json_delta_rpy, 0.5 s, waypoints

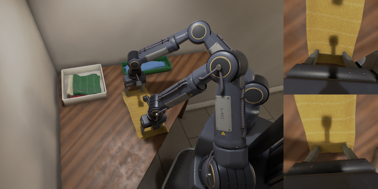R 584 -100 14, -5 5 -100, 65 76 0, 80. L 401 56 14, 8 -7 -99, -64 -77 0, 80. Base. Camera 233 519 889, 28 -56 -78, -87 -49 4

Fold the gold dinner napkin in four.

{"right": {"position": {"x": 19.1, "y": 30.5, "z": -2.8}, "rotation": {"roll": 0.0, "pitch": 0.0, "yaw": 15.2}}, "left": {"position": {"x": -13.9, "y": -23.4, "z": -2.6}, "rotation": {"roll": 0.1, "pitch": -0.1, "yaw": 15.0}}, "base": {"forward": 0.1, "left": 0.0, "turn_left": 0.0}}
